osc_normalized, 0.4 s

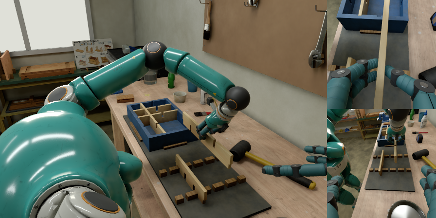R 461 -241 305, -17 87 -46, 99 13 -11, 126, tips 0 -75 146, 12 74 147, -12 74 147. L 487 140 158, -5 57 -82, 100 2 -5, 5, tips 0 11 144, 12 -11 146, -12 -11 146. Base. Camera 45 -535 637, 34 84 -43, 92 -38 -1

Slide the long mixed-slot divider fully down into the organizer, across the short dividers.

[0.000, 0.000, 0.000, 0.000, 0.000, 0.000, -1.00, 0.000, 0.000, 0.000, 0.000, 0.000, 0.000, 0.000, 0.000, 0.000, -0.036, 0.610, 0.023, 0.000, 0.000, 0.000, 1.00, 0.000, 0.000, 0.000, 0.000, 0.000, 0.000, 0.000, 0.000, 0.000, 0.000, 0.000, 0.000]
